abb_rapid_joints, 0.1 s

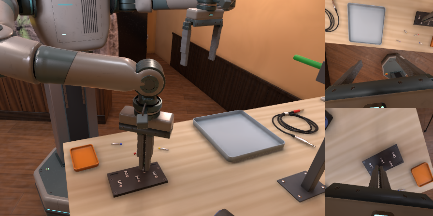R joints 82 15 -92 73 -97 84 -72, 698 -54 37, 0 -1 -100, -76 -65 0, 5. L joints 96 51 -79 114 99 -102 65, 538 271 246, 0 0 -100, 0 -100 0, 128. Torso joints 682. Camera 1105 -337 499, -68 55 -49, 60 80 7
T_ROB_R: MoveAbsJ [81.9,15.2,-91.6,73.0,-96.9,84.2,-72.4], vmax, fine, tool0;
T_ROB_R: g_MoveTo 4.9;
T_ROB_L: MoveAbsJ [95.6,51.2,-79.3,114.3,99.4,-102.0,64.7], vmax, fine, tool0;
T_ROB_L: g_MoveTo 128.0;
Set_torso [681.5];

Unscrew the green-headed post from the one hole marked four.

T_ROB_R: MoveAbsJ [82.7,15.3,-92.6,73.3,-96.0,83.6,-106.1], vmax, fine, tool0;
T_ROB_R: g_MoveTo 0.0;
T_ROB_L: MoveAbsJ [95.5,51.2,-79.3,114.5,99.4,-102.0,64.7], vmax, fine, tool0;
